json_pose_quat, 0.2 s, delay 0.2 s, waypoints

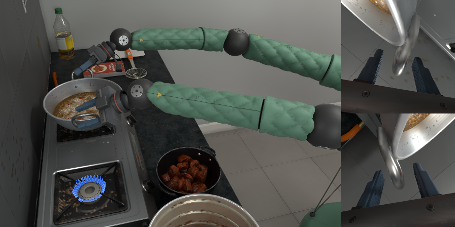R 1190 -507 126, 87 25 -44, 1 86 50, 49. L 1192 -207 127, 88 -24 -41, 0 87 -50, 49. Camera 1139 614 704, -22 -78 -59, -96 27 0
{"right": {"position": [1.190, -0.507, 0.126], "rotation": [0.481, 0.133, 0.837, 0.224], "gripper": 0.049}, "left": {"position": [1.192, -0.207, 0.127], "rotation": [0.497, -0.130, 0.829, -0.222], "gripper": 0.049}}

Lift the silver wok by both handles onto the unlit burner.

{"right": {"position": [1.191, -0.508, 0.126], "rotation": [0.484, 0.133, 0.836, 0.223], "gripper": 0.066}, "left": {"position": [1.192, -0.206, 0.128], "rotation": [0.496, -0.131, 0.829, -0.222], "gripper": 0.066}}
